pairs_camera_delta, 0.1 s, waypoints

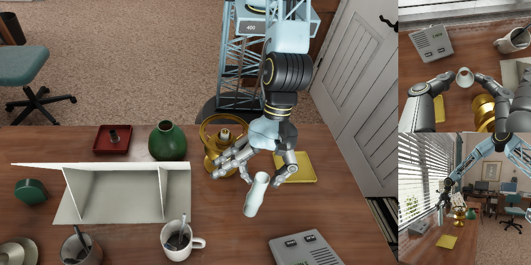R 166 120 647, -7 90 43, -99 -12 9, 39, tips 0 -32 176, 30 125 157, 0 29 178, -30 124 157. Camera 754, 1 -66 -75

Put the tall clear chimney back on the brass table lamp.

position x=+0 y=+0 z=+0 grip=-4 thumb thumb_x=+0 thumb_y=+3 thumb_z=+0 index index_x=+0 index_y=-1 index_z=+1 middle middle_x=+0 middle_y=-5 middle_z=+0 ring ring_x=+0 ring_y=-1 ring_z=+1
